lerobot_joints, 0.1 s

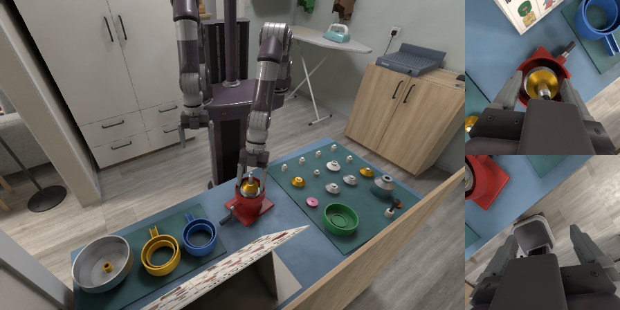R joints 12 -11 35 128 0 20 0, 310 -245 211, 14 -3 -99, -21 -98 0, 94. L joints -33 37 24 85 -1 10 0, 499 -99 133, 34 -22 -91, -55 -83 0, 70. Torso joints 704. Base. Camera 1025 -317 740, -74 21 -64, 29 96 -1
{"right_j1.pos": 12.4, "right_j2.pos": -11.5, "right_j3.pos": 35.0, "right_j4.pos": 128.2, "right_j5.pos": -0.1, "right_j6.pos": 20.0, "right_j7.pos": -0.4, "right_grip.pos": 100, "left_j1.pos": -33.3, "left_j2.pos": 36.5, "left_j3.pos": 24.4, "left_j4.pos": 84.7, "left_j5.pos": -0.6, "left_j6.pos": 10.0, "left_j7.pos": 0.1, "left_grip.pos": 75, "t1.pos": 703.6, "forward.pos": 0.0, "left.pos": 0.0, "turn_left.pos": 0.0}

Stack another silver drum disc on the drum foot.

{"right_j1.pos": 12.4, "right_j2.pos": -11.5, "right_j3.pos": 35.0, "right_j4.pos": 128.2, "right_j5.pos": -0.1, "right_j6.pos": 20.0, "right_j7.pos": -0.4, "right_grip.pos": 100, "left_j1.pos": -33.3, "left_j2.pos": 36.1, "left_j3.pos": 24.6, "left_j4.pos": 85.3, "left_j5.pos": -0.6, "left_j6.pos": 9.7, "left_j7.pos": 0.1, "left_grip.pos": 75, "t1.pos": 703.6, "forward.pos": 0.0, "left.pos": 0.0, "turn_left.pos": 0.0}
